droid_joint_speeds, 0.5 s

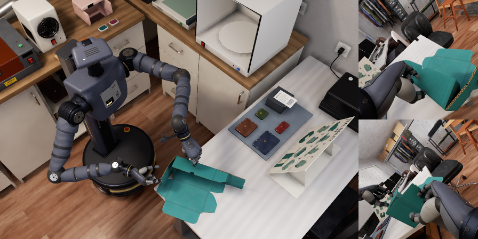R joints 9 49 -33 121 149 30 -15, 554 -172 882, 61 79 -3, 79 -61 -1, 34, tips 15 13 124, 15 80 126, 6 44 74, -10 40 66, -21 39 60. L joints 93 10 -85 72 61 -66 48, 668 -52 946, 8 -2 -100, -94 32 -8, 21, tips 15 -22 124, 15 -72 125, 6 -43 74, -10 -40 66, -22 -39 59. Torso joints 578. Base. Camera 1077 -697 2418, -34 46 -82, 82 57 -1

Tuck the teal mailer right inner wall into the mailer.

[0.44, -0.03, -0.31, -0.31, 0.05, -0.17, 0.13, 0.64, 0.000, 0.000, 0.000, 0.000, 0.000, 0.000, 0.000, 0.000, 0.000, 0.000, 0.000, 0.000, 0.000, 0.000, 0.000, 0.00, 0.00, 0.00, 0.01, 0.00, 0.00, 0.00, 1.00, 0.001, -0.034, -0.010, 0.007, 0.036, -0.009, 0.000, 0.001, -0.010, 0.001, 0.000, -0.009, 0.001, 0.000, -0.007, -0.001, 0.000, 0.000, 0.000]
